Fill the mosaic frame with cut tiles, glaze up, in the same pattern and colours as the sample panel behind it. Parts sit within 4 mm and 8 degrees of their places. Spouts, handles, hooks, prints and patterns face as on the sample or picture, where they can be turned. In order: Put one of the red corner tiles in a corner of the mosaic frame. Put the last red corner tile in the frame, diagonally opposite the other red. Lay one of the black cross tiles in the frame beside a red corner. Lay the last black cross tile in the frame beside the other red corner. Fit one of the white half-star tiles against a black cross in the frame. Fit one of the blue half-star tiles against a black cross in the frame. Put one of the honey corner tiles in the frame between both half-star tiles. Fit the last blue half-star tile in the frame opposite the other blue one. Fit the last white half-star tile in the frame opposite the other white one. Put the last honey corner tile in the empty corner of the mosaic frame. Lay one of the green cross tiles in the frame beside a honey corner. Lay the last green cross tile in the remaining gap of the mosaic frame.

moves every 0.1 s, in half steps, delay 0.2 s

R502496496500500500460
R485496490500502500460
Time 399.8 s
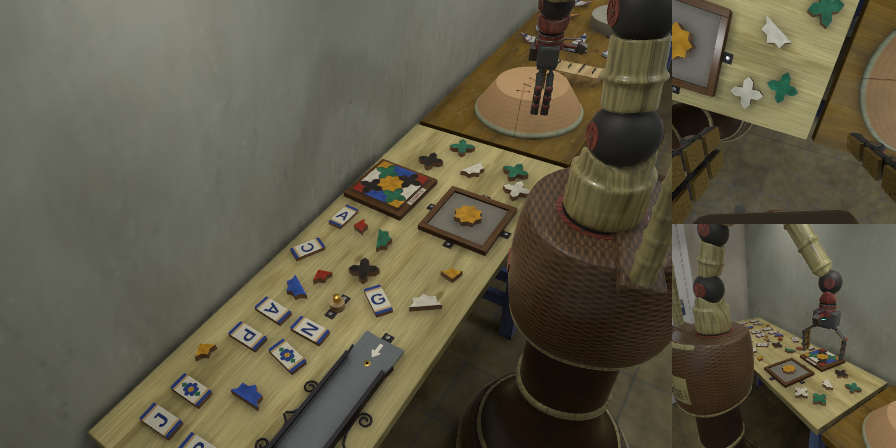C542 R625716604500600501528499596132e624571533

R460496481500504500460
R427498467500508500500
R397496455500512500460
R380496448500514500460
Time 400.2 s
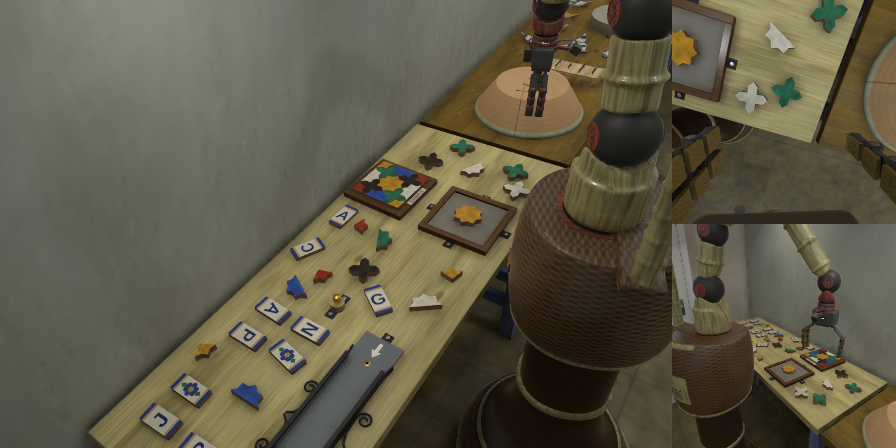C542 R619716602500600500530499595128e622570532

R377496446499514502460
R378498447499514502460
R378498447499514502460
R378498447499514502460
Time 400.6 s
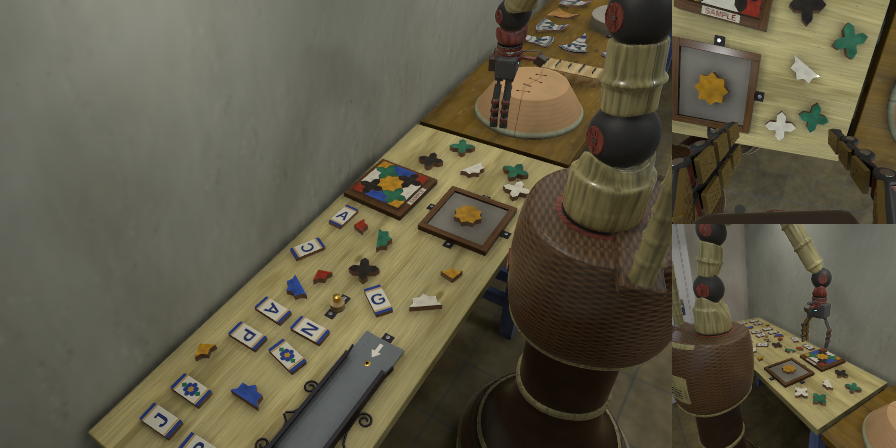C542 R593716592501600501540499592095e611568526

R378496447498514504466
R377498446498512504500
R376500448501512503500
R377506449501514503500
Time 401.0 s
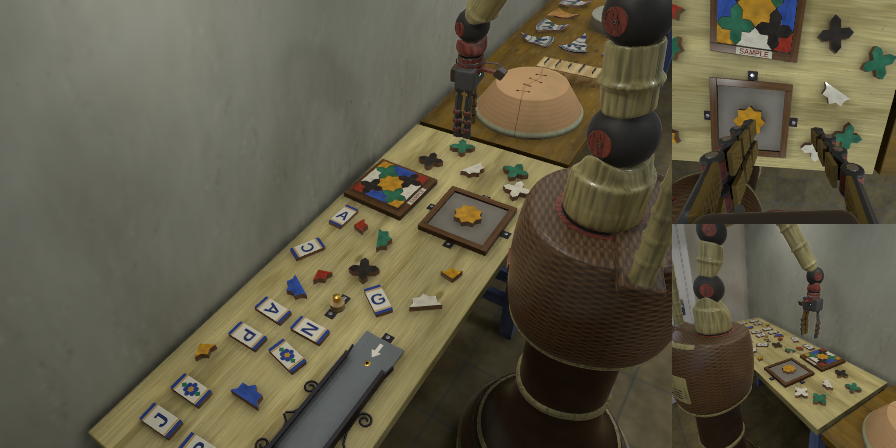C542 R567717581501600500549499587058e600568522

R378512447498514504500
R380524448498514504500
R382534449499514502500
R385546451499514502500
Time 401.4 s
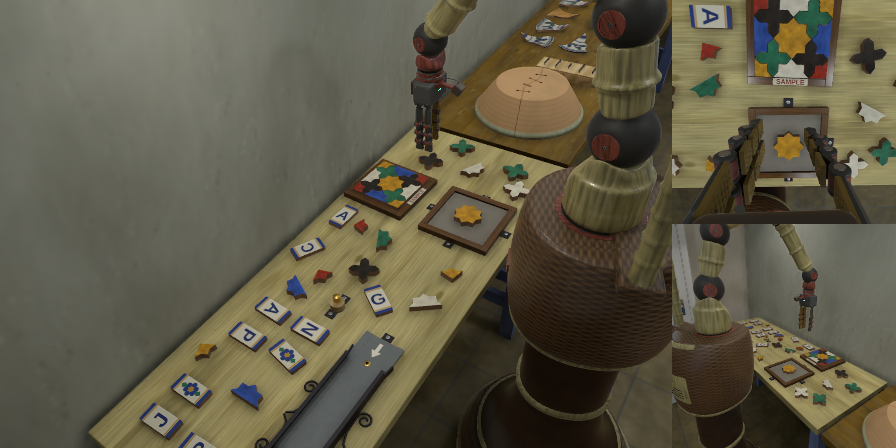C542 R540719570501600500558499582047e587571519

R389554453501514503500
R397568455500514504500
R405580457500514504500
R417594464499514502500
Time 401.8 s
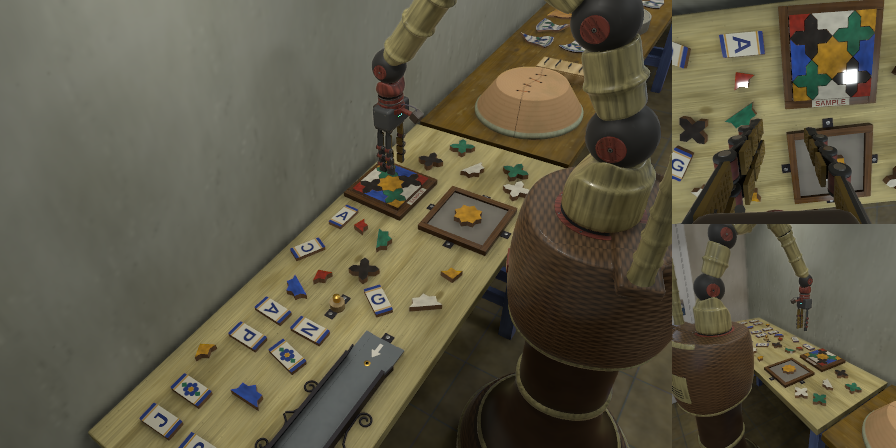C542 R516730561502600501566498575047e570579519

R429604471499514502500
R452602479501514503500
R474590486501510503500
R489564494500506504500
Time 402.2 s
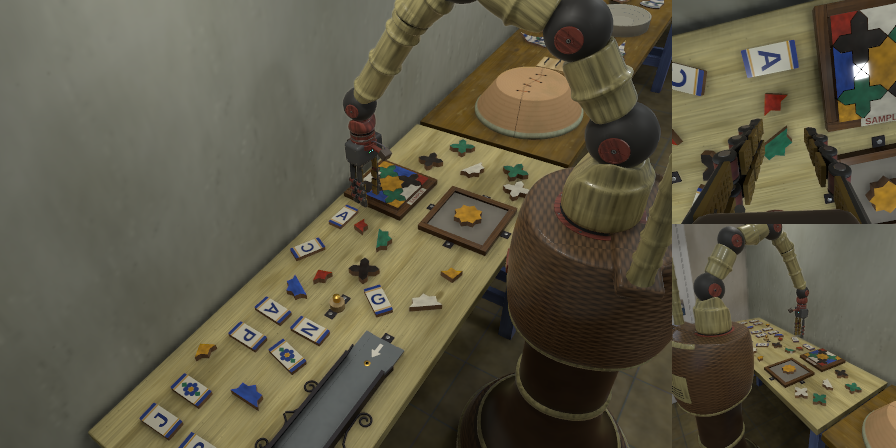C542 R498751553502600500573499568047e553595520

R499538497500504504500
R502516501
hold
hold
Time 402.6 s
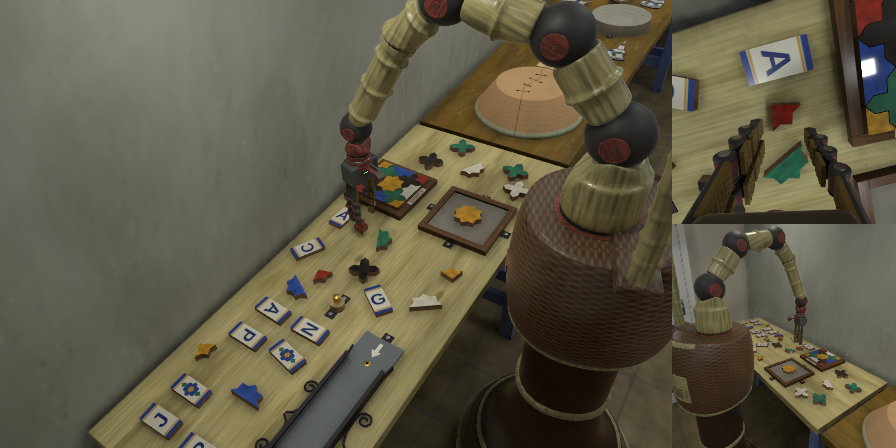C542 R496763552501600500577500564047e546606522

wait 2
R503496499
R504494497
R504494497
hold
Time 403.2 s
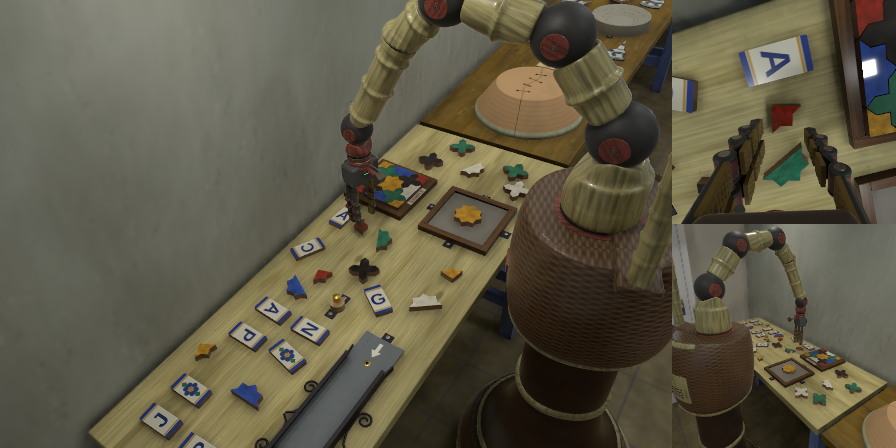C542 R496764552500600500577500564047e545607523

R503496499
hold
R500498500
R500504500500502500500
R497510501500504500500
R496516503500504500500
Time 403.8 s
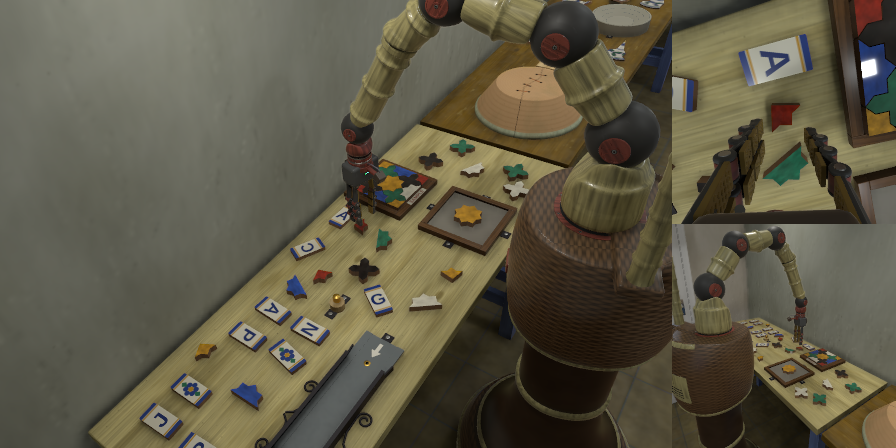C542 R496763552500600500577500564047e546607523

R496520503500504500500
R497524501
R497524501
R501524498
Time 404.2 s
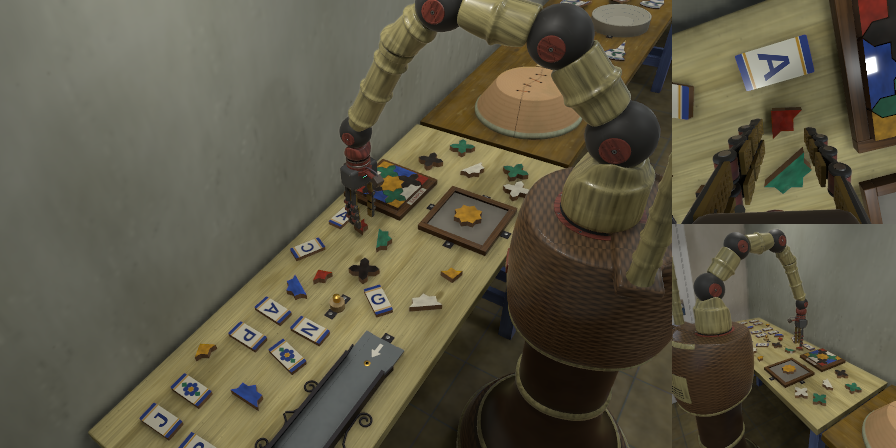C542 R495767553500600500578500562047e544610524

R503518499
R504512497
R503506499502500501477
hold
